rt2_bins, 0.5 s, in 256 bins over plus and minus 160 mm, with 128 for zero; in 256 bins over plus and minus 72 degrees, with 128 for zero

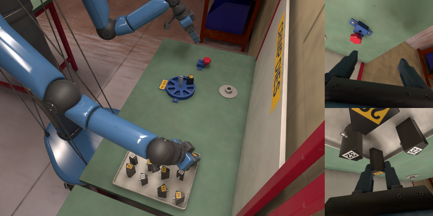R 704 -73 54, 29 54 -79, -88 48 0, 29. L 457 500 145, 42 32 -85, -60 80 0, 94. Camera 788 -462 800, -30 56 -78, 88 47 0

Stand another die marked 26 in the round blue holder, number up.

0 122 138 150 128 128 128 255 128 128 128 128 128 128 0
